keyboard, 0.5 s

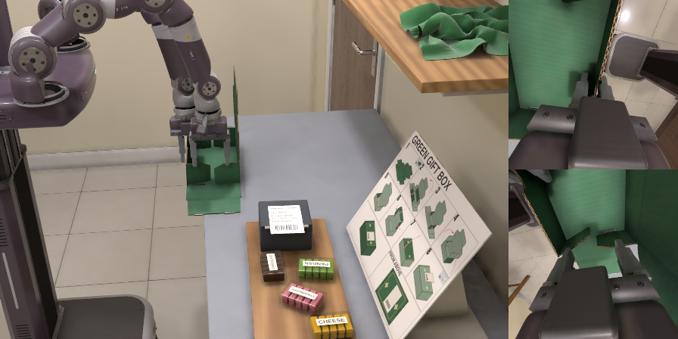R -133 828 1545, 0 100 0, 100 0 6, 78. L -211 883 1668, 0 98 -20, -99 -2 -10, 22. Base. Camera 1768, -1 49 87, 100 2 0

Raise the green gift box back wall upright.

R> x1 L> a1 r24 w4 z7
